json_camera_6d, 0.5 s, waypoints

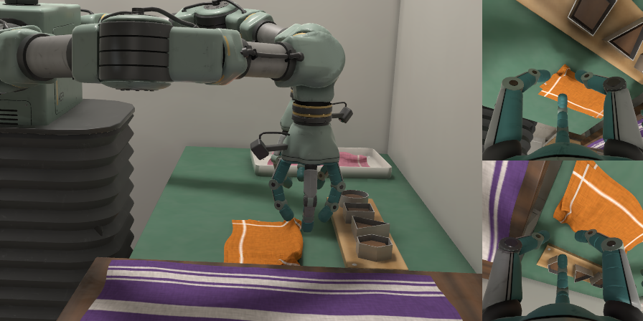R 102 86 1081, -3 97 25, 4 -25 97, 46, tips 0 -31 147, 27 15 147, -27 15 146. L 114 34 1288, -3 97 25, 85 15 -51, 46, tips 0 31 147, 27 -15 146, -27 -16 146. Base. Camera 433, 3 -97 -24
{"right": {"position": [0.102, 0.086, 1.081], "rotation": [-0.999, -0.036, 0.031, 0.039, -0.250, 0.967], "gripper": 0.046, "thumb": [0.000, -0.031, 0.147], "index": [0.027, 0.015, 0.147], "middle": [-0.027, 0.015, 0.146]}, "left": {"position": [0.114, 0.034, 1.288], "rotation": [0.531, -0.197, 0.824, 0.847, 0.154, -0.509], "gripper": 0.046, "thumb": [0.000, 0.031, 0.147], "index": [0.027, -0.015, 0.146], "middle": [-0.027, -0.016, 0.146]}, "base": [0.000, 0.000, 0.000]}

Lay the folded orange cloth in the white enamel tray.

{"right": {"position": [0.104, 0.083, 1.088], "rotation": [-0.999, -0.037, 0.029, 0.037, -0.241, 0.970], "gripper": 0.046, "thumb": [0.000, -0.031, 0.147], "index": [0.027, 0.015, 0.147], "middle": [-0.027, 0.016, 0.147]}, "left": {"position": [0.116, 0.032, 1.296], "rotation": [0.530, -0.189, 0.827, 0.848, 0.150, -0.509], "gripper": 0.046, "thumb": [0.000, 0.031, 0.147], "index": [0.027, -0.015, 0.146], "middle": [-0.027, -0.016, 0.147]}, "base": [-0.001, -0.004, -0.018]}
